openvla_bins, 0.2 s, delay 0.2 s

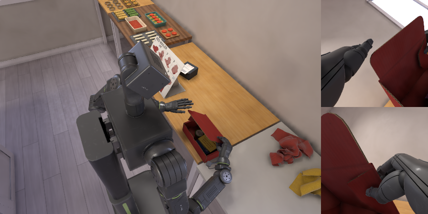R 315 172 1042, -18 -51 84, 57 -75 -34, 1, tips 11 28 104, 18 42 104, 3 41 106, -11 41 101, -24 40 92. L 135 33 1106, 82 38 42, -56 42 71, 25, tips 46 -87 63, 22 -121 81, 4 -129 86, -15 -122 82, -34 -103 71. Base. Camera 1884, 1 -64 -77

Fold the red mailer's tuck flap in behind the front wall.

128 129 128 128 128 128 1 127 128 128 128 128 128 128 128 128 129 127 127 128 128 128 142 156 105 125 120 130 78 128 128 128 128 128 128 128 128 128 128 128 128 128 128 128 128 128 128
